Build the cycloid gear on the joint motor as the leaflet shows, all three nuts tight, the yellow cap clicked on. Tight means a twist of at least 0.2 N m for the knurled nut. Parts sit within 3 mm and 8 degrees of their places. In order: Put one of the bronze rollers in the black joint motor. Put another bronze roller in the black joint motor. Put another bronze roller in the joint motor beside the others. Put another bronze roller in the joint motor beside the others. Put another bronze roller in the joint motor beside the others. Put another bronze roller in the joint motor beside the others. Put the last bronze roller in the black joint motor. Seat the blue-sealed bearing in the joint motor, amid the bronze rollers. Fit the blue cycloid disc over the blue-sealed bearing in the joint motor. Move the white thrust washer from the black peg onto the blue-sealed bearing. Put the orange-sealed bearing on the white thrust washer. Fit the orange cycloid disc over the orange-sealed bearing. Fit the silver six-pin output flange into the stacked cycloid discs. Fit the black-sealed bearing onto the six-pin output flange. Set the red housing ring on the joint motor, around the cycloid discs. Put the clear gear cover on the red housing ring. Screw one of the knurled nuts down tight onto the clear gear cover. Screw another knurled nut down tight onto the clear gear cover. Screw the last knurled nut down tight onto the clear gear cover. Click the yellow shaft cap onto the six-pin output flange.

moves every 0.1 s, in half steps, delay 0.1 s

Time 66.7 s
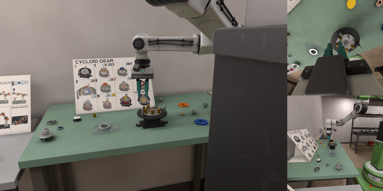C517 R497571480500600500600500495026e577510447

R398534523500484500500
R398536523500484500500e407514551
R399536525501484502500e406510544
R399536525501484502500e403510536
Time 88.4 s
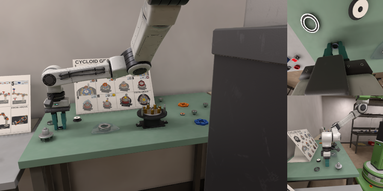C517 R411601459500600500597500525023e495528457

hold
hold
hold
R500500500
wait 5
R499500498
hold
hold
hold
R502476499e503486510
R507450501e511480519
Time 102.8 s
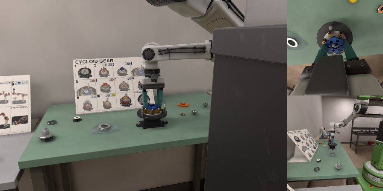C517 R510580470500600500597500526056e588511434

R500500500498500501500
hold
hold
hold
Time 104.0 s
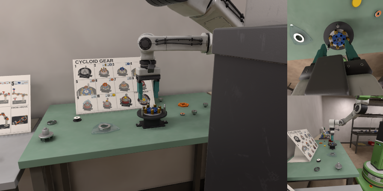C517 R504570471500600500594500534060e586508439

R404526513500462500500e420508573
R402528514500462500500e416510566
R404526513500462500500e413512558
R404526513501462502500e412506555
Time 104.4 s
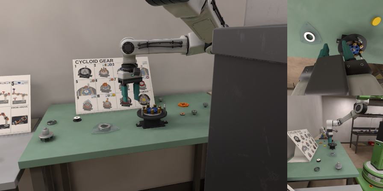C517 R484575474500600499582500558046e570509454

R404526513501462502500e410506549
R403526516501462502500e406506542
R402526514501462502500e405504535
R404526513500462500500
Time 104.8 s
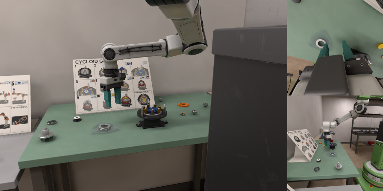C517 R464581477500600500563500578046e551510465

R404526513500462500500
R404524513501462502500
R404524513501462502500
R405526515501462502500e399494509
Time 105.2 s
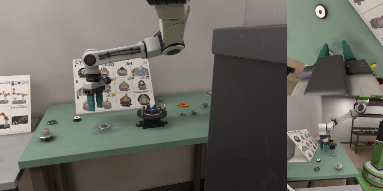C517 R443586480500600499538500592046e529511470

R411524514501464502500e403492504
R422520512501468502500e414496498
R439516509501476502500e435498495
R458510508501484502500
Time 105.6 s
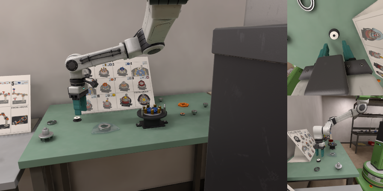C517 R425592482500600499514501599046e509510471

R480504505
R494500501
hold
hold
R500512500
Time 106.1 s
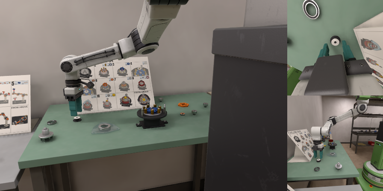C517 R421592483500600500509500600046e503510470

R498526501
R497528499
R500522500
R500512500
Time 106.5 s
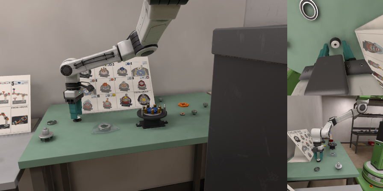C517 R421597483500600500510500600046e502512469

R500504500
hold
R500498500500500500460
R500500500500500500460
R500500500500500500460
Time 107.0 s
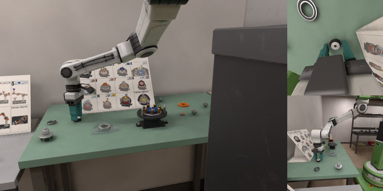C517 R421598483500600500510500600046e502513468

hold
R500498500502500499460
R500498500500500500467
hold
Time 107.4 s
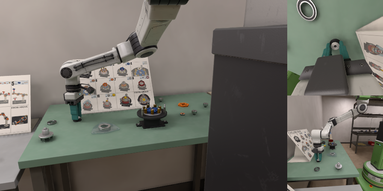C517 R421598483500600500510500600028e502513468

R500500500500500500500
hold
hold
hold
R502474499
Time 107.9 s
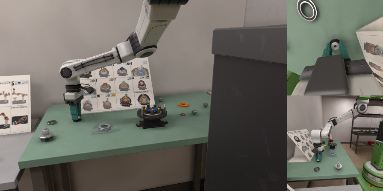C517 R421598483500600500510500600027e501513468

R506450499500498500500
R529430498500496500500e541462523
R555430492499494498500e567460524
R581446489499492498500e589470519
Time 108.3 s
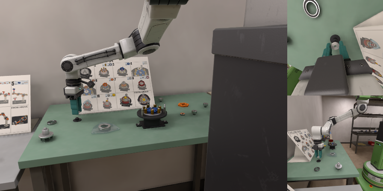C517 R423590483500600500508500600027e506509471

R597468484499490498500e602482509
R606480484499488498500e608486501
R610482484500488500500e609484493
R609484482498488501500e608482487
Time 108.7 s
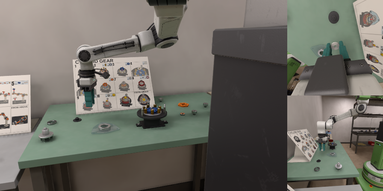C517 R442581480500600501501499600027e526504473

R607484483497488499500e605478482
R607484483499486498500e602476477
R608484485499486498500e602474470
R608484485499488498500e601470463
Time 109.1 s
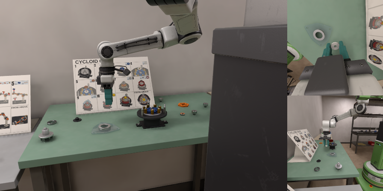C517 R465577477500600500492500600027e548499470

R608482485500488500500e597468456
R607482483500488500500e594464451
R606484484500488500500e591460446
R600486485499490498500
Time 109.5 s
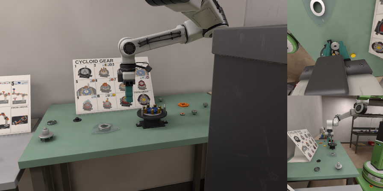C517 R488574473500600500483500599027e570493460

R591490485499490498500
R569504488500492500500
R546520492500494500500
R523530496
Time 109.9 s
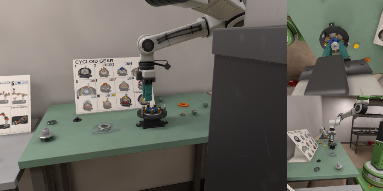C517 R506572470500600500476500597027e585486449

R509532500
R503520501
R500506500
hold
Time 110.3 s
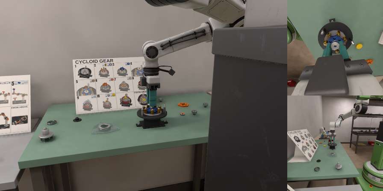C517 R509578470500600500475500597027e586489447

hold
R500502500
R498504501
R498508501
R500510500
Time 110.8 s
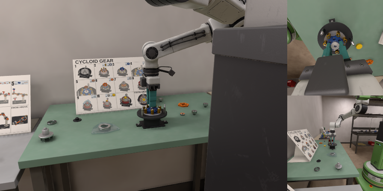C517 R509579470500600500475500597027e586490447

R502510499
R500508500
R500508500
R500510500
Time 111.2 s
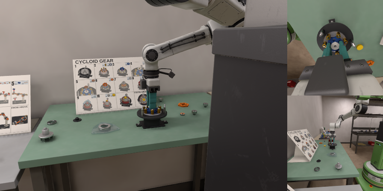C517 R509581470500600500475500597027e586491447

R500510500
R500510500
R500506500500500500510
R500504500500500500504
